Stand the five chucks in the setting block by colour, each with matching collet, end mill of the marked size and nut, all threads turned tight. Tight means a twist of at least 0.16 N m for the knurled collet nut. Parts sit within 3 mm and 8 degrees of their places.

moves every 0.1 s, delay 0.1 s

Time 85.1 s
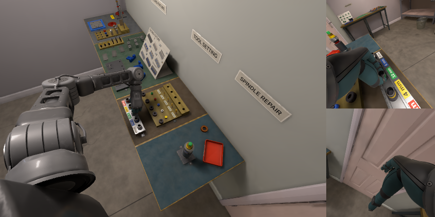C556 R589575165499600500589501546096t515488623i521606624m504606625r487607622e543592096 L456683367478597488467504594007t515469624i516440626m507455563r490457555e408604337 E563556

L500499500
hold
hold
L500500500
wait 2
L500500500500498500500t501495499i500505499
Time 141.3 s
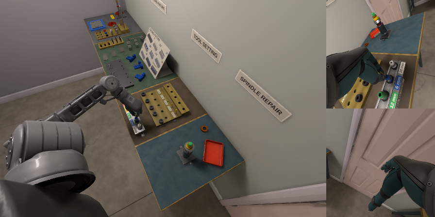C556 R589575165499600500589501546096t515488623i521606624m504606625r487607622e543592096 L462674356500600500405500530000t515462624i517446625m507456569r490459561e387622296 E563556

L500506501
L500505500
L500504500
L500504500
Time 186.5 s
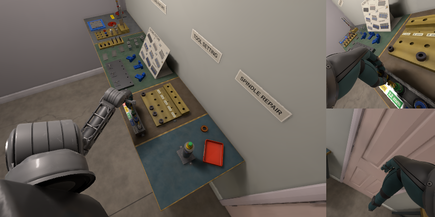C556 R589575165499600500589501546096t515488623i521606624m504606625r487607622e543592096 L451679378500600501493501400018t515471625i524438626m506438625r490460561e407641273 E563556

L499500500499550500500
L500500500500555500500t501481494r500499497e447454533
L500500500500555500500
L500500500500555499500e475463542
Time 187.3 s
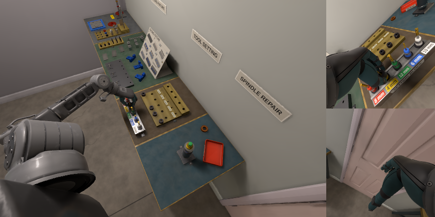C556 R589575165499600500589501546096t515488623i521606624m504606625r487607622e543592096 L450679378500600501400500498018t515471625i524438626m506438625r490458557e385615303 E563556

L500500500500553500500t500489497i499506498m500505498
L500500500499542500500t500498500i500501500m500501500r500500501
L500500500499524500500t500502500i500498500m500498500r500501501
L500500500500501500500t500503500i500496500m500496500
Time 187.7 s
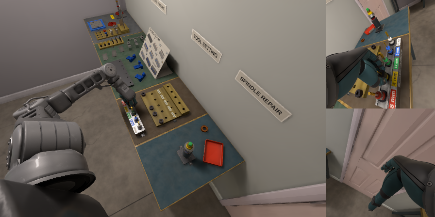C556 R589575165499600500589501546096t515488623i521606624m504606625r487607622e543592096 L450679378501600500416501554021t516473625i524437626m506437626r490458557e392611318 E563556

L499501499500479500500t500505499i500493499m500494499r500501501
L499501499500459501500i499493500m500495500r500501505
L500500500500448500500t500501500i499496500
L500500500500443500500i499500500r500501506
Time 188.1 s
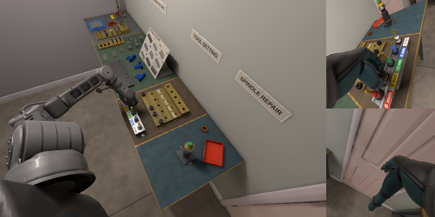C556 R589575165499600500589501546096t515488623i521606624m504606625r487607622e543592096 L450679378500600500400500510032t515477624i524430626m506431625r490459561e387616306 E563556

L501500500500443500500i500501500r500501505e490517450
L501500500500444500500e502525450
L501499500501445499500r500500502
L501499500501445499500e524534456
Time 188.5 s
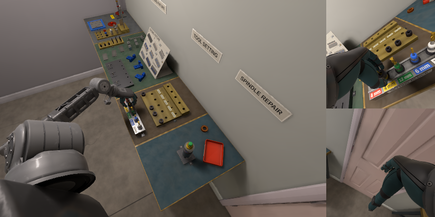C556 R589575165499600500589501546096t515488623i521606624m504606625r487607622e543592096 L450679378500600500422500437030t515476625i524431626m506431626r490460566e387624287 E563556

L501500500500445500500t500494500i500506500m500505500
L501501500500444500500
L501500500500448500500t500494500i500506500m500506500
L501500499500466500500t500500499i500506500m500506500
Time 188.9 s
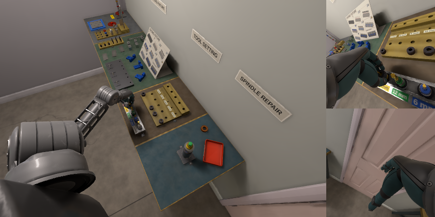C556 R589575165499600500589501546096t515488623i521606624m504606625r487607622e543592096 L450679378501600500486500401022t515472625i524436626m506435626r490460566e404640274 E563556

Lt500497499i500502499m500502499
Lt501490497i499503498m500504497r500500499
Lt502484496i499505498m500506497r500500497
Lt502483495i499507498m500507497
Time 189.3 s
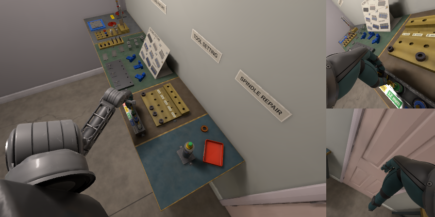C556 R589575165499600500589501546096t515488623i521606624m504606625r487607622e543592096 L451679378501600500498500400019t515471624i524437625m506436625r490460565e409642273 E563556

Lm500508497r500500497
L500500501500514501500r500500497
L500500501500535501500i498508498
L499500501500551500500m499509497r500500497
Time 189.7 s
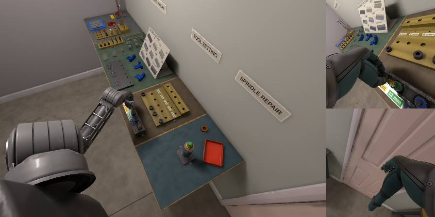C556 R589575165499600500589501546096t515488623i521606624m504606625r487607622e543592096 L450679378499600500477500403018t516470624i524437625m507436625r490460561e401638275 E563556

L499500500500555499500t501484495r500499497e448455533
L500500500500555499500t501483495
L500500500500555500500i499508497r500499498e477465542
L499500501500555500500
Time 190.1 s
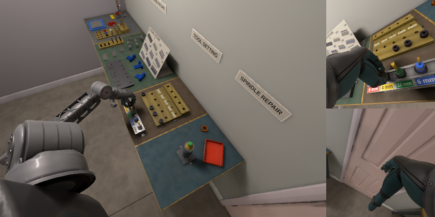C556 R588575165499600500589501546096t515488623i521606624m504606625r487607622e543592096 L450679378499600500416499445018t516470624i523437625m506437625r490459558e385621290 E563556

L500500500499556499500t500483495r500499498
L500500500499557499500
L500500500499558500500
L500500500500552500500t500491498i499504499m500504498
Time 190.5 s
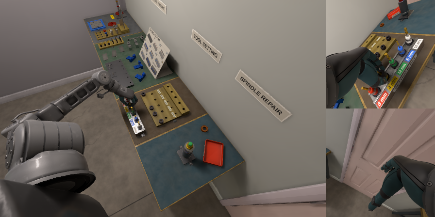C556 R589575165499600500589501546096t515488623i521606624m504606625r487607622e543592096 L450679378500600500401500510018t516470624i524437625m506437625r490458556e386616304 E563556

L500500501500541500500t500499500i500501500m500501500r500500501
L500500500500522500500t500502500i500498500m500498500
L500500500500499500500t500504500i500496500m500496500
L500501500499476500500i500496500m500496500
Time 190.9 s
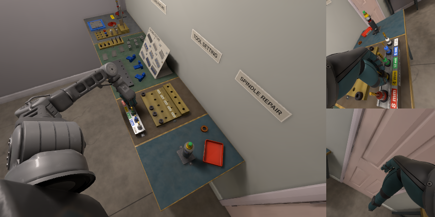C556 R589575165499600500589501546096t515488623i521606624m504606625r487607622e543592096 L450679378500600500414500552023t516473625i524435625m506435625r490458557e391612317 E563556

L500501500499458500500m500497500
L500500500500447500500i500498500m500498500r500501503
L500500499500443500500t499501500r500501505
L500500499500443500500i500499500r500502506
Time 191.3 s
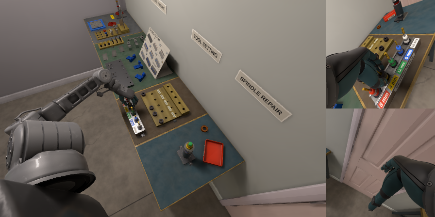C556 R589575165499600500589501546096t515488623i521606624m504606625r487607622e543592096 L450679378500600500401500488028t516475624i524432625m506432625r490459560e385617300 E563556

L500500500501444500500m501499500r500501505e502523451
L500499500501445500500r500500504e515533452
L502500500500444499500
L501500500500443500500t500494500i500505500m500505500r500500502e543543461
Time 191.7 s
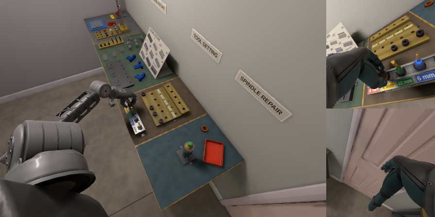C556 R589575165499600500589501546096t515488623i521606624m504606625r487607622e543592096 L450679378500600500437500422030t515475624i524432625m507431625r490460565e390628282 E563556

L501500500500442500500
L502500499500450500500i500505500m500505500
L501500500500471500500t500500499i500501500m500505500
L500500500500490501500t501494499i500502500m500503499r500500499
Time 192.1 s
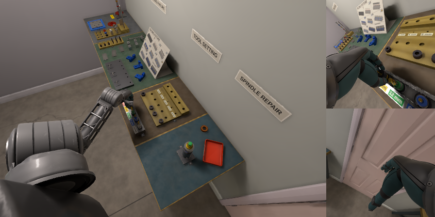C556 R589575165499600500589501546096t515488623i521606624m504606625r487607622e543592096 L450679378501600500497500400022t515472625i524436626m506435626r490460566e409642273 E563556

L499501500t501488496i499505498m500505497r500500497
Lt501483496i499507498m499506497
Lt501485496r500500497
Li499507498m500507498r500500497
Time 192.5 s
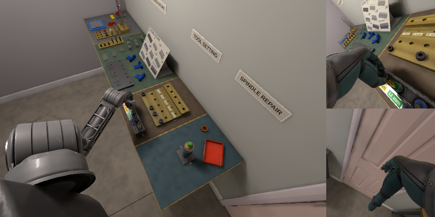C556 R589575165499600500589501546096t515488623i521606624m504606625r487607622e543592096 L450679378500600500498500400019t515470624i524436625m506436625r490460563e409643272 E563556

L500500500500508500500t501485496i499508498r500500497
L500501500500528500500m500507497r500500497
L499501501500547500500t501484495r500500497
L499500501499555500500
